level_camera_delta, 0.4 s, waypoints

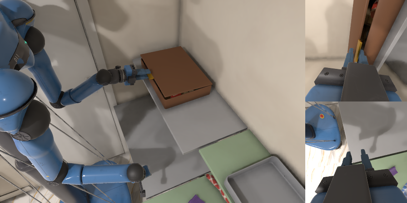R -107 1074 423, 6 95 32, 92 -18 35, 31. L -67 723 818, 90 26 35, -24 97 -9, 19. Base. Camera 1196, -4 75 65, 100 5 0

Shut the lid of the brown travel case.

R500500500500500499500 L500511500500500500499 B500500500
